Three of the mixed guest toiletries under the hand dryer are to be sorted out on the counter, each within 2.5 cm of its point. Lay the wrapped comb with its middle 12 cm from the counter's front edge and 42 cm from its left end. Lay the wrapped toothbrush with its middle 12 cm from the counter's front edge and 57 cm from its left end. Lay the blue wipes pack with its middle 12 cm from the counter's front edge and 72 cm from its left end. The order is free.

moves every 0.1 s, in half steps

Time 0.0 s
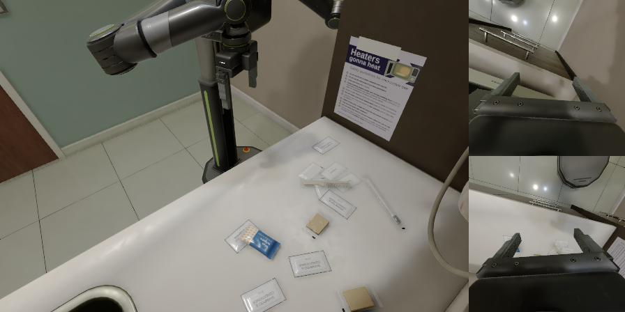C545 R497596398500600500559500580110e426559398 L671640531500600500559500581110e610602567

R496498502 L499498502
R497498503
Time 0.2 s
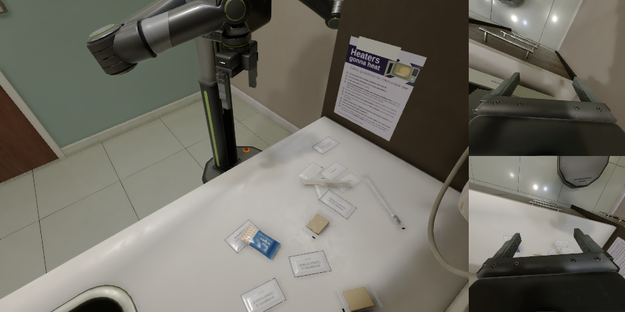C545 R497596398500600500559500580110e426559398 L671640531500600500559500581110e610602567

R501500508503504497500
R507504514505508494500
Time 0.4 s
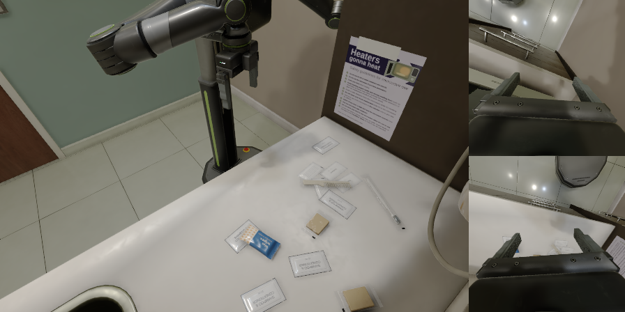C545 R498597399501600502561498579110e426559398 L671640531500600500559500581110e610602567

R512506520510514490500
R520508529514520489500 L497500503
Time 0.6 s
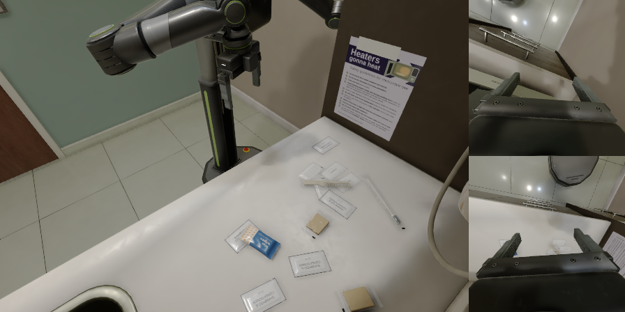C545 R500598401505600506566492575110e426559398 L671640531500600500559500581110e610602567

R526510537520526485500
R533510545525530482500
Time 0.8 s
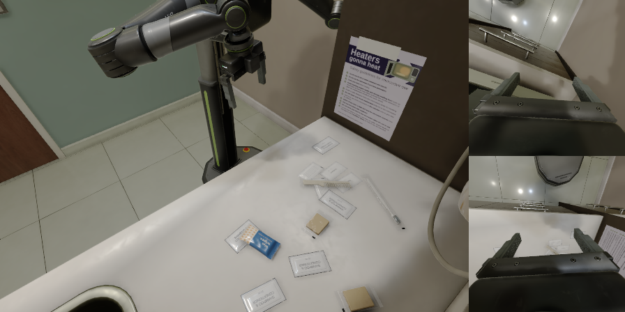C545 R504599405512598513572482567110e426561398 L671640531500600500559500581110e610602567

R536506550531538481500
R542502555538544482500
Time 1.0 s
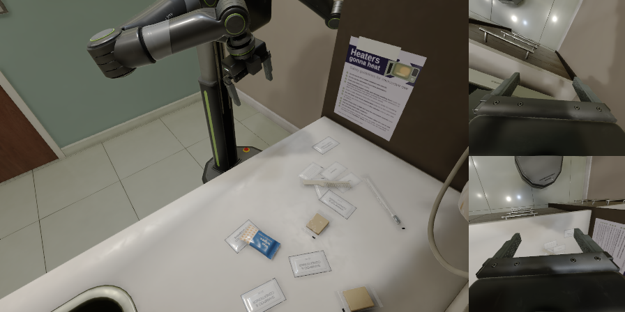C545 R508600411522595523580469552110e425561399 L671640531500600500559500581110e610602567

R547496559545550483500
R550488562552554483500
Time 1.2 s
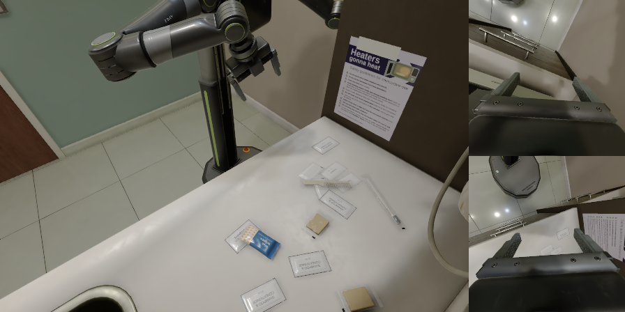C545 R514599417533588534586457528110e424563400 L671640531500600500559500581110e610602567

R551478560560560487500
R552470556569564492500
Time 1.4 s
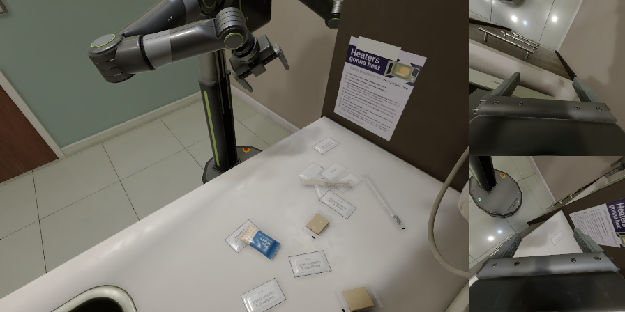C545 R520597424546577545587450496110e423565401 L671640531500600500559500581110e610602567

R552462547576566495500
R552454535582566497500
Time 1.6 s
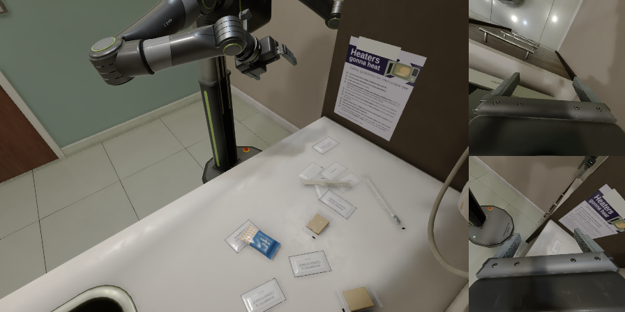C545 R526592428559561552581456461110e421567402 L671640531500600500559500581110e610602567

R550448521590568501500
R547446505596568506500
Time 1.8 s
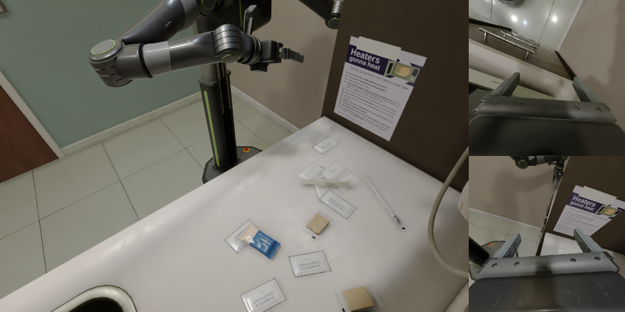C545 R532587430572543554566477429110e420569403 L671640531500600500559500581110e610602567

R541448487600566507500
R534452471605564508500
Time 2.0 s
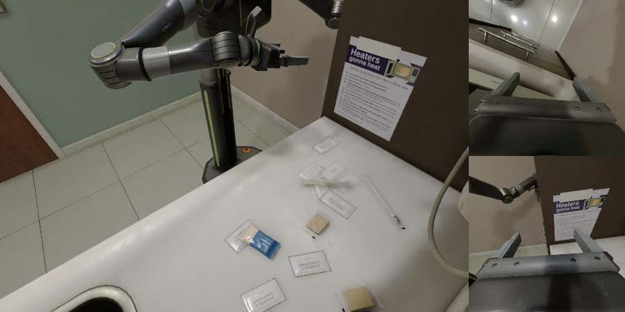C545 R537581427584526547546510412110e418571405 L671640531500600500559500581110e610602567

R527460455607562508500
R518470440609558506500
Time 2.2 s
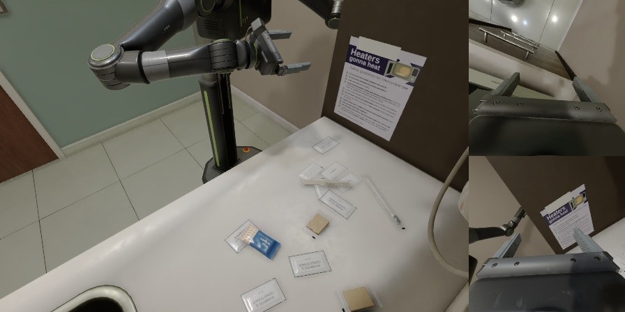C545 R540578422593512535525548416110e416573407 L671640531500600500559500581110e610602567

R507482428608556503500
R498496421607554502500 L499498502
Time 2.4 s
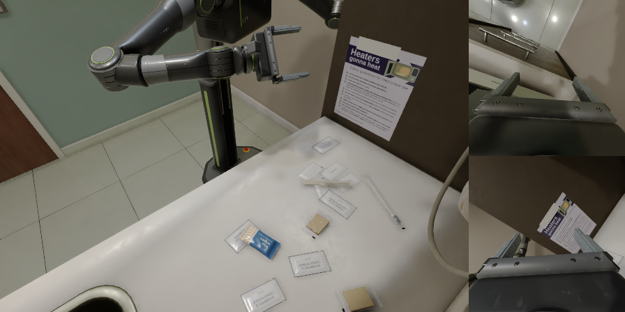C545 R541576413599502517509579439110e414575409 L671640531500600500559500581110e610602567

R486510419604552500500
R476520419598550497500
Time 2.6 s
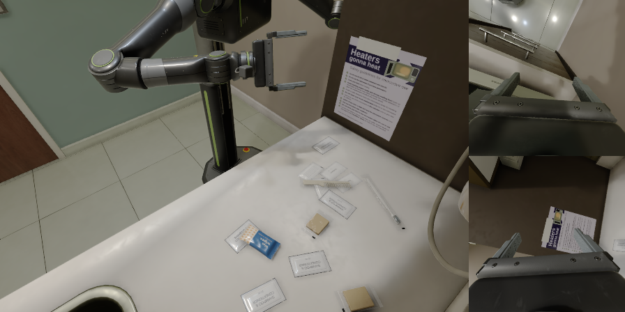C545 R540578404600499498500597474110e412577412 L671640531500600500559500581110e610602567

R468530422592548495500e483506517 Le501498496
R461538427585548494500
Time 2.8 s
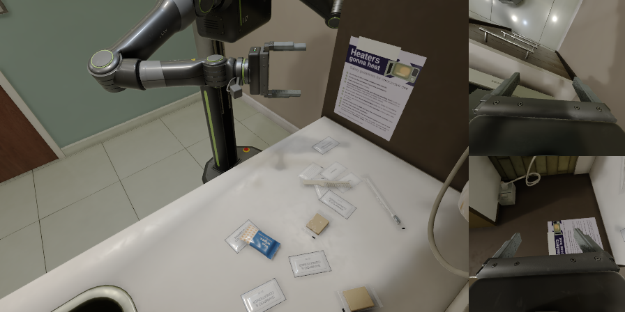C545 R536583395598501479501600508110e410578414 L671640531500600500559500581110e610601567

R458542437578546494500
R456544446569542492500
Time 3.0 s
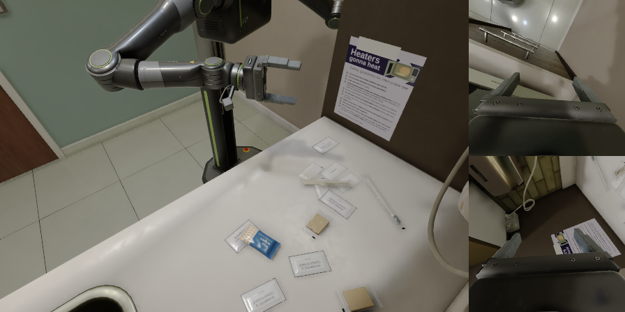C545 R532588389593507464507593536110e409578415 L671640531500600500559500581110e610602567

R454544455559538491500
R457542465550534492500
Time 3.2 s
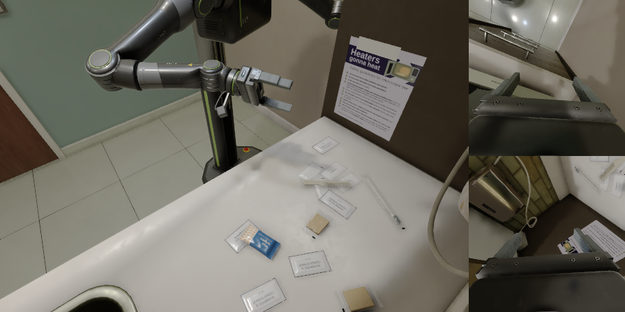C545 R528593384588513454516583553110e407579417 L671640531500600500559500581110e610602567

R460536473542530493500
R465530479533524494500
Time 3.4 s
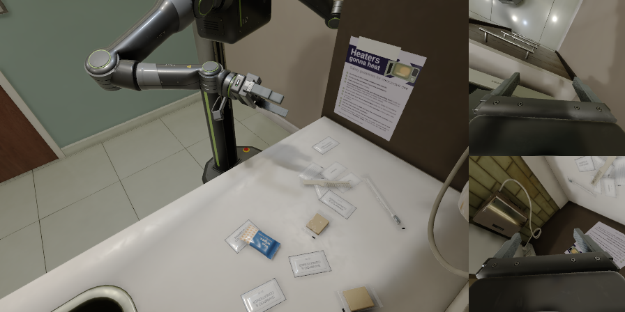C545 R524597381583518447525574563110e406579418 L671640531500600500559500581110e610602567

R473522488524518496500
R482514493515512497500
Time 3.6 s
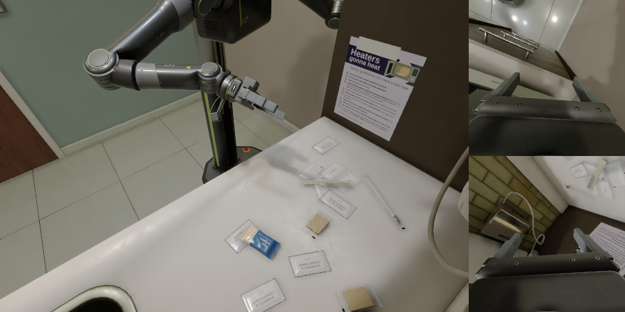C545 R522599379580521444529568567110e405579419 L671640531500600500559500581110e610602567

R488506498508506499500
hold
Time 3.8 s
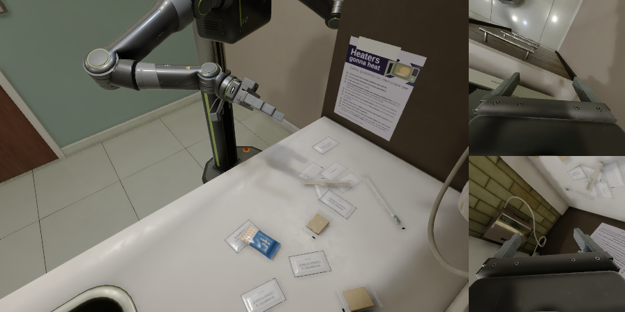C545 R521600379579523443531566568110e405578419 L671640531500600500559500581110e610602567

R496498502
hold
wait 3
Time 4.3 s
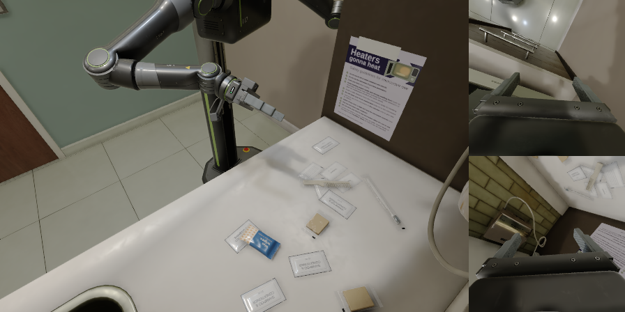C545 R521600379579523443531566568110e405578419 L671640531500600500559500581110e610602567

R495496503
R495494503
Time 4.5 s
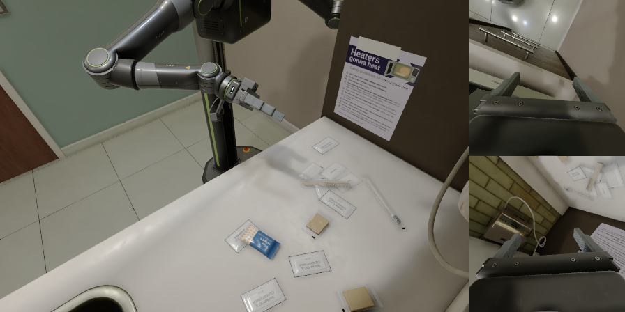C545 R521600379579523443531566568110e405577419 L671640531500600500559500581110e610602567

hold
hold
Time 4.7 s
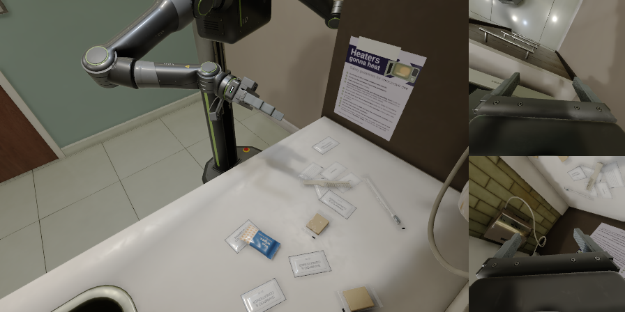C545 R521600379579523443530566568110e405577418 L671640531500600500559500581110e610602567

R511514496508504509460
R529532490517506517460
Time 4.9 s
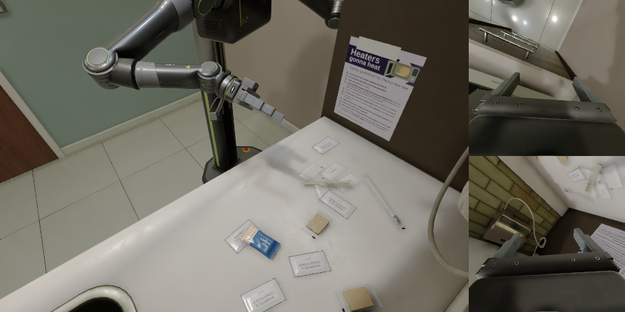C545 R521601379577526442530566569110e406580418 L671640531500600500559500581110e610602567

R540542489523504522460
R543546491527504524460
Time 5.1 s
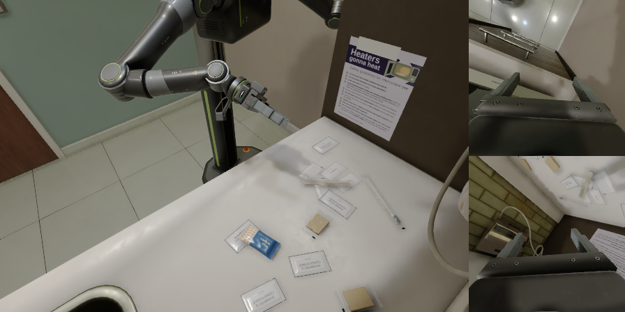C545 R526606377574537443526561574091e413591418 L671640531500600500559500581110e610602567

R542548493525504526461
R542546493525502526500
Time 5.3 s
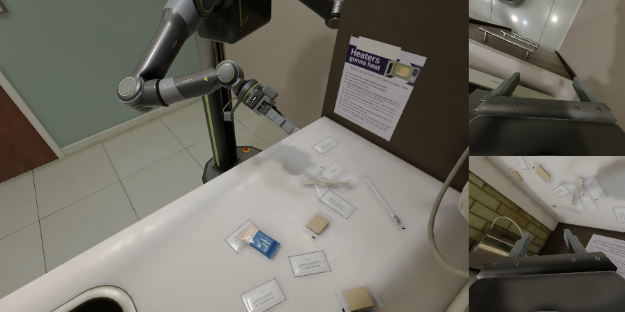C545 R531611376569549446522556580062e423601418 L671640530500600500559500581110e610602567

R540544492527504524500
R539544493527504524500
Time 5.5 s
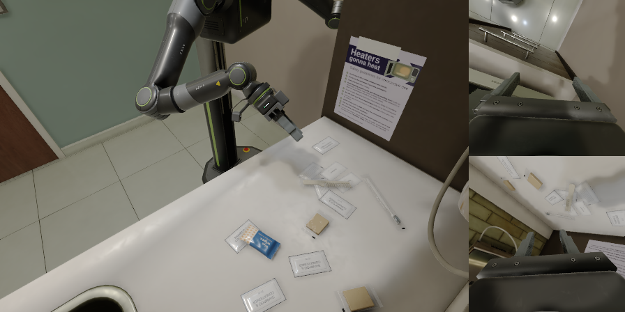C545 R536616374563561451518550585052e434608417 L671640531500600500559500581110e610602567

R539546493525504526500
R540544492524504525500
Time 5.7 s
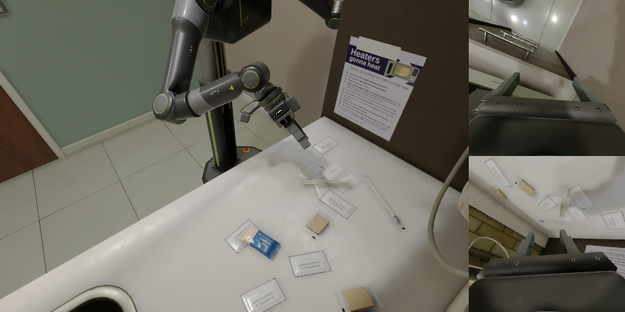C545 R541622374556571457514543589052e446613416 L671640531500600500559500581110e610602567

R540544492524506525500
R538544492525506526500
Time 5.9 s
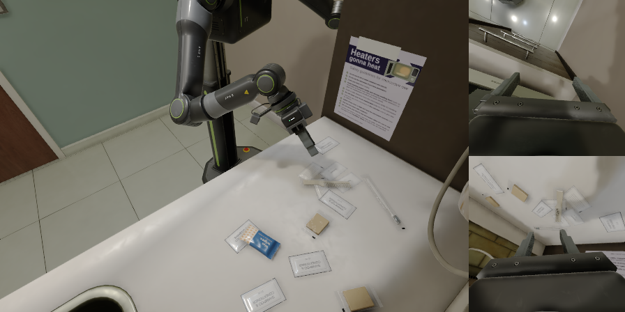C545 R545627372548580463512535593052e458616416 L671640531500600500559500581110e610602567

R538542492527506524500
R538540492525506523500
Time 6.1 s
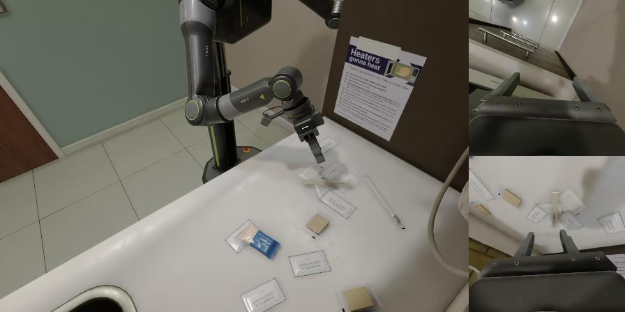C545 R550632371540587471511527596052e469617416 L671640531500600500559500581110e610602567

R538540492524504525500
R539540493525504526500
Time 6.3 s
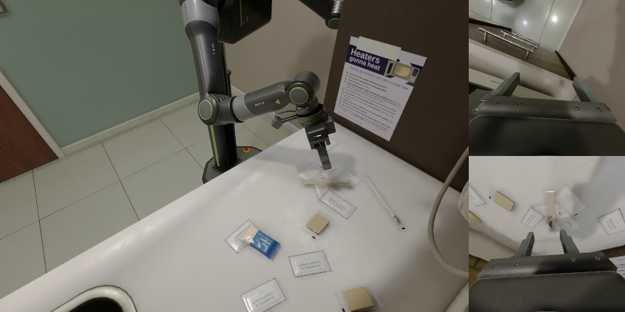C545 R554637370531593479511518598052e479616416 L671640531500600500559500581110e610602567

R539540493525506526500
R536540494524506525500
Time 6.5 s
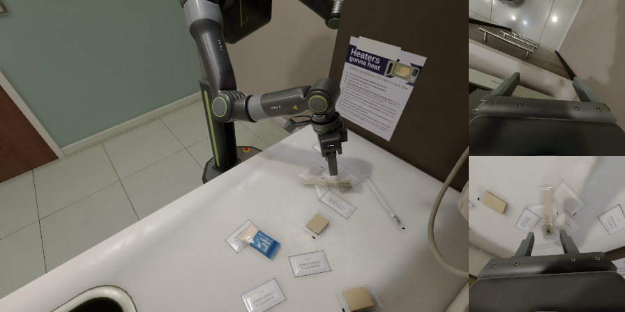C545 R559641370521597488511509599052e490612415 L671640531500600500559500581110e610602567

R533536494522504521500
R527528496519504518500
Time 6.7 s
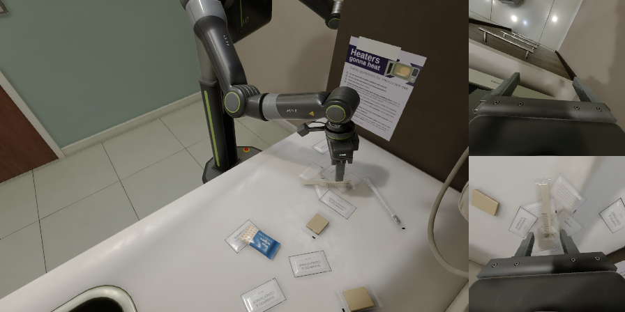C545 R563646369512599497512502599052e499608414 L671640531500600500559500581110e610602567

R514514499510502510500
hold
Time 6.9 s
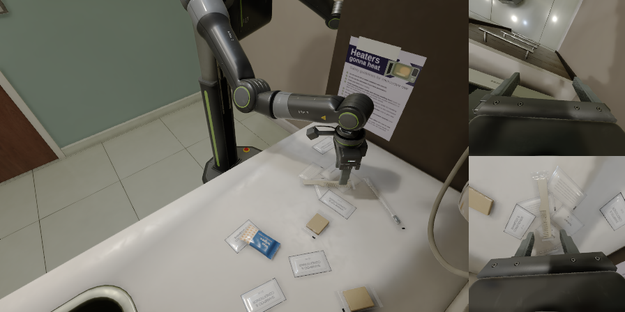C545 R566648369508600502513497599052e505604414 L672640531500600500559500581110e610602567

hold
hold
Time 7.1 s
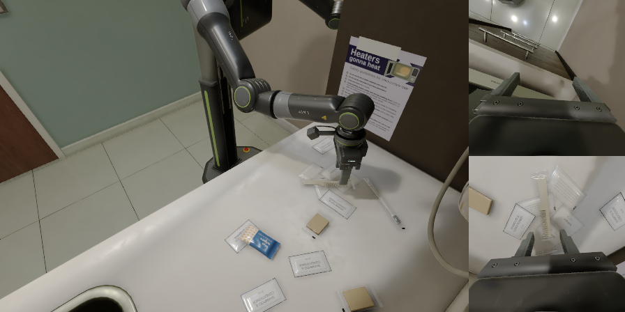C545 R566648369508600501513498599052e504604414 L671640531500600500559500581110e610602568

hold
R497500500
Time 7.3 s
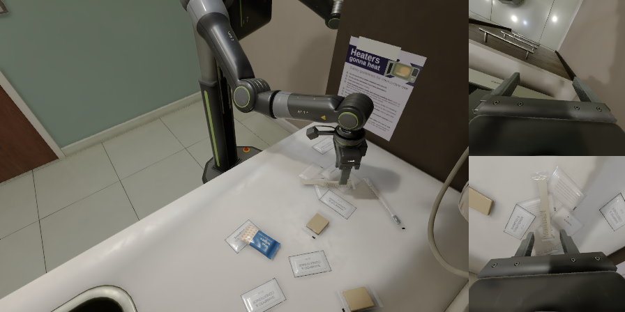C545 R565648369508600501513498599052e504604414 L671640531500600500559500581110e610602567

R498500499
R498500499
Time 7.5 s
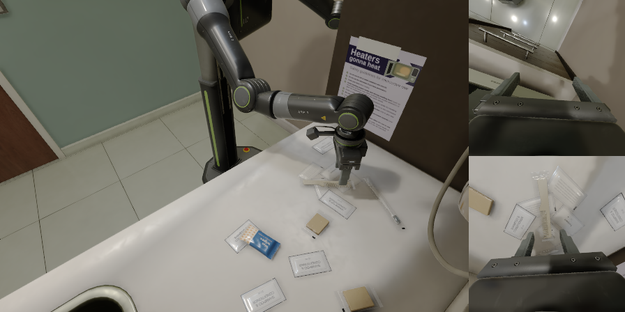C545 R565648368508600501513498599052e504604414 L671640531500600500559500581110e610602567

R497500500
R496498502500500500500
hold
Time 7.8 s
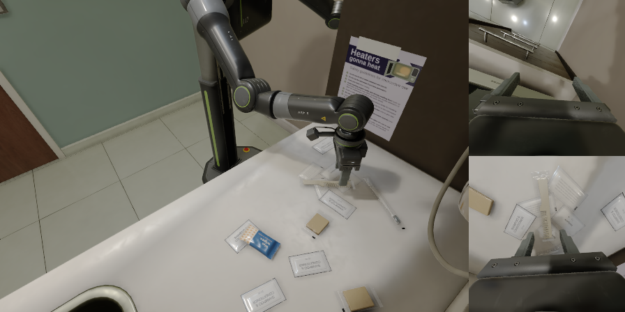C545 R565648368508600501513498599052e504604414 L671640531500600500559500581110e610602567

hold
R499516502
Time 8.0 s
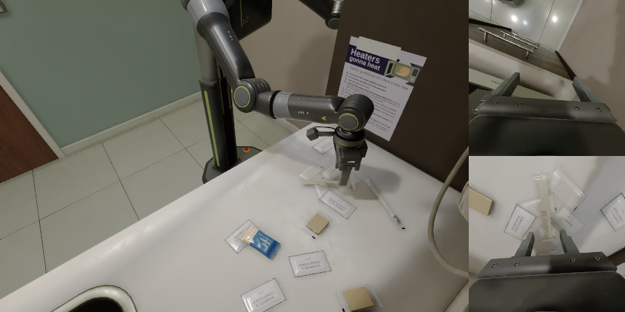C545 R565648368508600501513498599052e504604414 L671640531500600500559500581110e610602567

R499532502500500500497
R496536502
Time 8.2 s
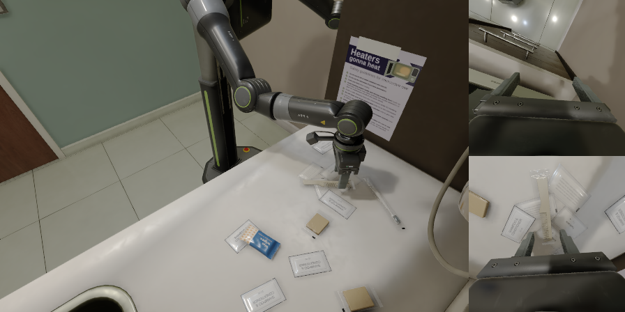C545 R566653368507600501513498599052e505605414 L671640531500600500559500581110e610602567

R496532502
R495526503
